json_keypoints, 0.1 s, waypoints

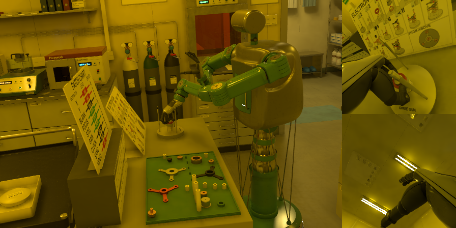R 377 -251 347, 93 0 36, -36 0 93, 96, tips 15 -12 123, 21 106 124, 4 106 125. L 538 -57 62, 1 -13 -99, -91 -41 4, 18, tips 17 -23 107, 17 -68 107, 6 -45 63. Base. Camera 915 1683 702, -21 -93 -31, -97 24 -8
{"right": {"points": [264.9, -251.3, 303.6, 397.7, -251.2, 293.3, 355.5, -251.2, 401.3], "thumb": [15.0, -12.1, 123.1], "index": [21.2, 105.7, 124.2], "middle": [4.0, 106.4, 125.3]}, "left": {"points": [536.4, -41.6, 181.2, 520.7, -64.9, 63.0, 555.6, -49.2, 61.5], "thumb": [17.3, -23.5, 106.9], "index": [17.2, -68.5, 106.7], "middle": [6.1, -45.0, 62.7]}, "base": [0.0, 0.0, 0.000]}

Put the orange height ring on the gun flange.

{"right": {"points": [264.3, -250.9, 303.3, 397.2, -251.1, 293.2, 354.8, -251.1, 401.2], "thumb": [15.0, -12.0, 123.1], "index": [21.2, 105.6, 124.3], "middle": [4.0, 106.3, 125.3]}, "left": {"points": [536.3, -41.6, 180.2, 527.1, -62.1, 61.7, 549.1, -52.1, 60.8], "thumb": [17.2, -28.9, 105.0], "index": [18.0, -61.9, 104.8], "middle": [6.1, -45.0, 62.6]}, "base": [-0.2, -0.1, 0.001]}
